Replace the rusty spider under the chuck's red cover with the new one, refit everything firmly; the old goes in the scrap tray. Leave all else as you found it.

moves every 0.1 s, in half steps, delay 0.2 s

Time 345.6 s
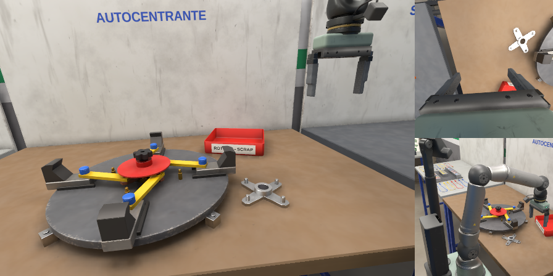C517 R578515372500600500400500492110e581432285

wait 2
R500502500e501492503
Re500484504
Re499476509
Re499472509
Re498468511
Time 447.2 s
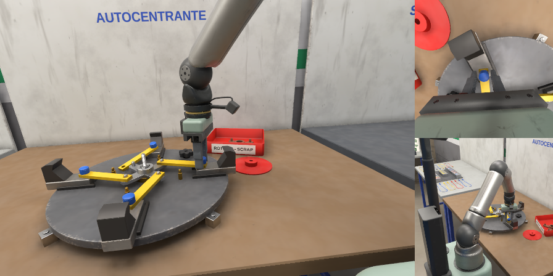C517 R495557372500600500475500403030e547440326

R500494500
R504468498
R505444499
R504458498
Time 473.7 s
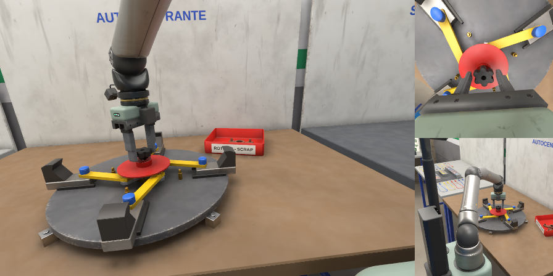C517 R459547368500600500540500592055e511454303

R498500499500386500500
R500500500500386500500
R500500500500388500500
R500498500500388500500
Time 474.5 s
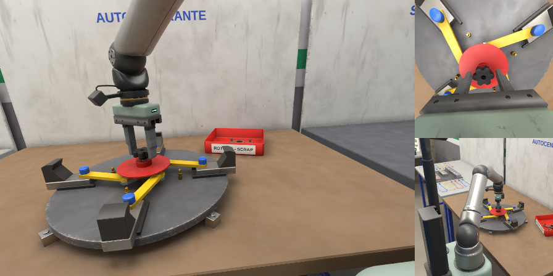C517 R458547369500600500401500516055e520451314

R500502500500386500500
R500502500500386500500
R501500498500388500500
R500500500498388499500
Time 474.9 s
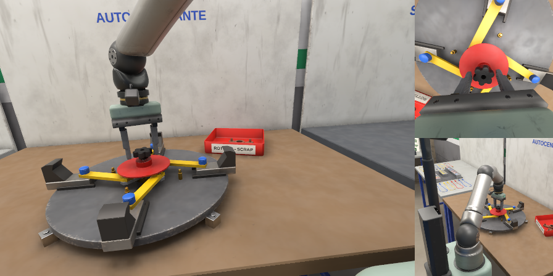C517 R458547369500600500418500443055e524451319

R500500500498388499500
R500500500500388500500
R501500498500386500500
R500500500500386500500
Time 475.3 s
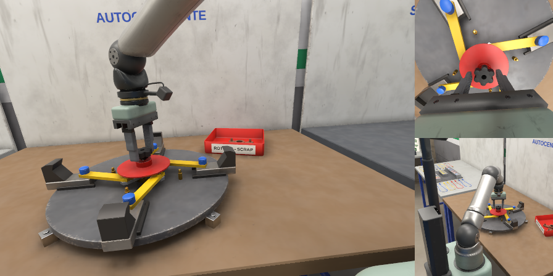C517 R458547369500600500490500401055e529452324

R499500502500388500500
R500500500500388500500
R500500500500386500500
R500500500500386500500
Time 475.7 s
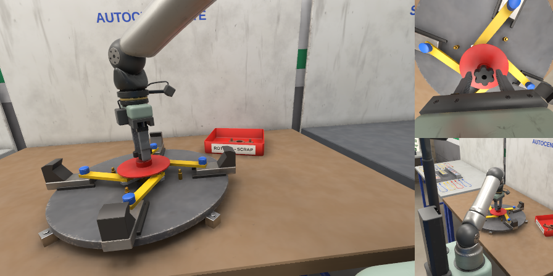C517 R458547368500600500577500436055e532454329

R500502500499396502500
R500500500500436500500
R500500500500478500500
hold
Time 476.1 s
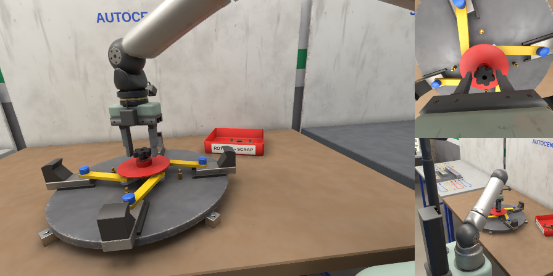C517 R458547369500600500600500500055e535456334

hold
R500500500500500500460
R500500500500500500460
R500500500500500500460
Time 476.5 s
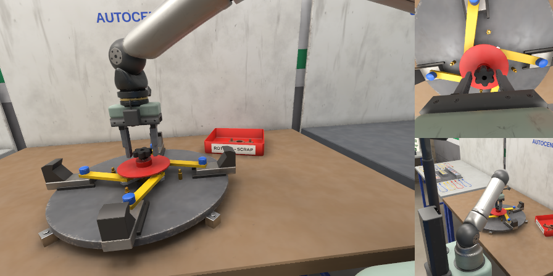C517 R459547369500600500600500504043e536457334

R500500500500500500490
R500500500500508500490
R500500500500550500490
R500500500500592500500
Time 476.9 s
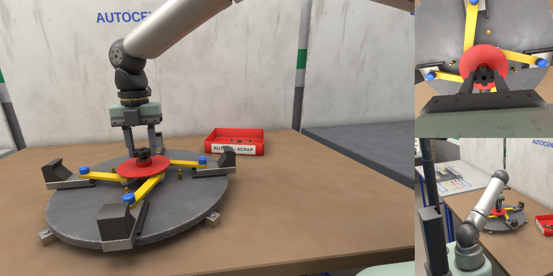C517 R459547369500600500600500502042e535456334

R500500500500610500500
R500500500500614500500
R500500500500612500500
R500500500500612500500
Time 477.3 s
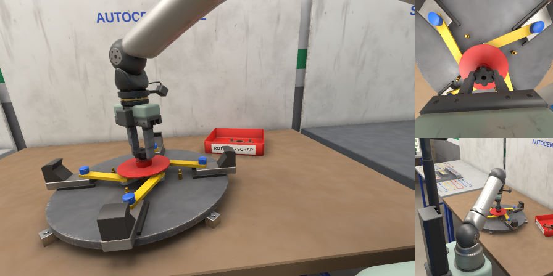C517 R459547368500600500572500431042e532454329

R499500502500614500500
R499500502500614500500
R499500502500614500500
R499500502500614500500
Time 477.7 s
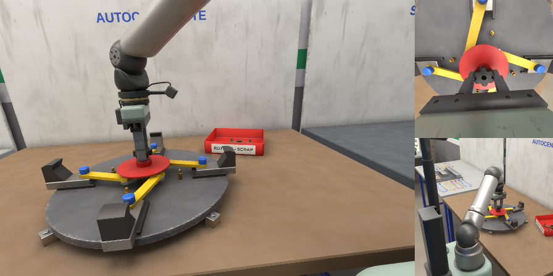C517 R459547368500600500494500400042e528452324

R499500502500612500500
R499500502500612500500
R499500502500614500500
R499500502500614500500
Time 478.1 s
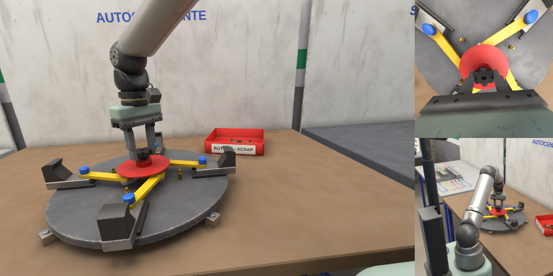C517 R459547368500600500414500449042e524451319

R499500502500614500500
R499500502500614500500
R501500503500614500500
R501500503500612500500
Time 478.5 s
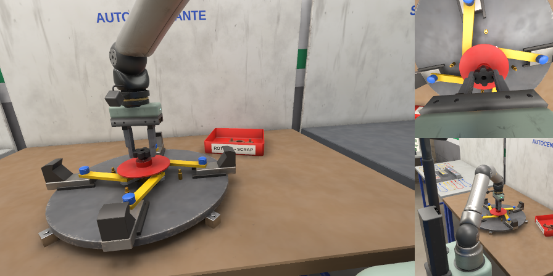C517 R459547368500600500403500524042e520451313

R501500503500612500500
R501500503500614500500
R501500503500614500500
R501500503500614500500
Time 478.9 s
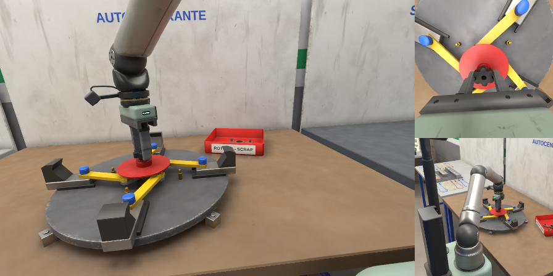C517 R458547368500600500455500589042e515452308

R502500501500614500500
R502500501500606500500
R502500501500564500500
R502500501500522500500
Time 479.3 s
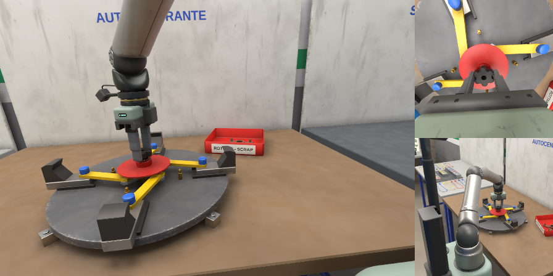C517 R458547368500600500538500592042e511454303

hold
hold
R500500500500498500513
hold
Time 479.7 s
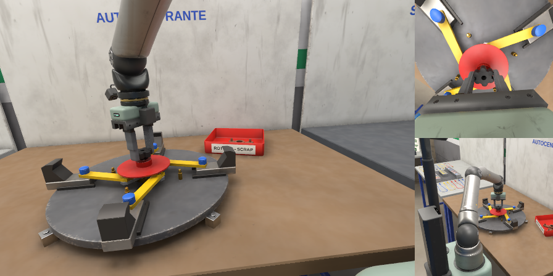C517 R458547368500600500547500588042e510454303

R500500500
hold
R500500500500492500500
R500500500500452500500
R500500500500408500500
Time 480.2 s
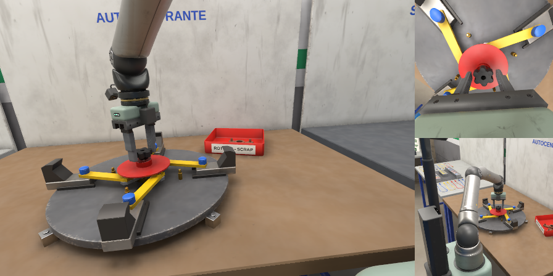C517 R459547369500600500546500589055e511454303

R500500500500390500500
R500500500500388500500
R500500500500386500500
R500500500500386500500
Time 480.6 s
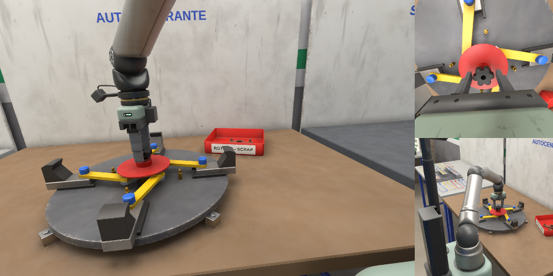C517 R459547369500600500480500598055e515452307

R500500500500388500500
R500500500500388500500
R500500500500386500500
R500500500500386500500
